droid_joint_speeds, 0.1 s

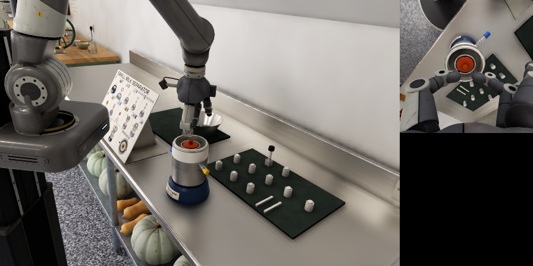R joints -12 8 12 130 -11 48 -72, 412 167 238, 0 5 -100, 14 99 5, 22, tips 0 -24 158, 30 124 157, 0 21 160, -30 122 159. Torso joints 915. Base. Camera 489 -637 620, -6 90 -44, 99 9 6

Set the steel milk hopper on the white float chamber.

[0.00, 0.00, 0.00, 0.00, 0.00, 0.00, 0.00, 0.86, 0.000, 0.000, 0.000, 0.000, 0.000, 0.000, 0.000, 0.000, 0.000, 0.000, 0.000, 0.000, 0.000, 0.000, 0.000, 0.00]
